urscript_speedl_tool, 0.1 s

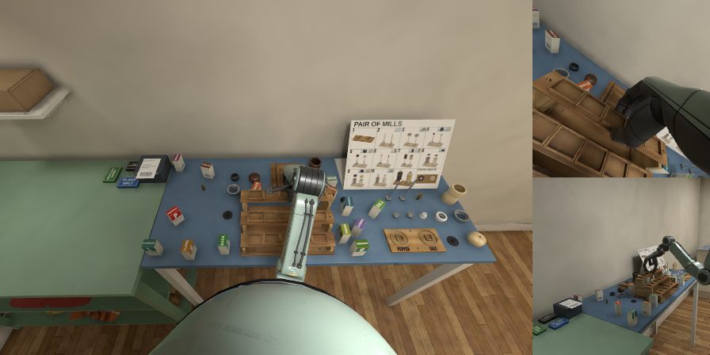R 83 681 496, -1 100 3, -1 -3 100, 35, tips 19 29 148, 31 83 150, 8 85 150, -14 52 67. Base. Head 5 50. Camera 837, 0 77 64, 100 0 0

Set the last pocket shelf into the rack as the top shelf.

speedl(in_tool([0.000, 0.001, 0.015, 0.00, 0.00, 0.00]), a=5)
rq_move(210)
set_thumb([0.000, 0.000, 0.000])
set_index([0.000, 0.000, 0.000])
set_middle([0.000, 0.000, 0.000])
set_ring([0.000, 0.000, 0.000])
set_base([0.000, 0.000, 0.00])
set_head([0.00, 0.00])
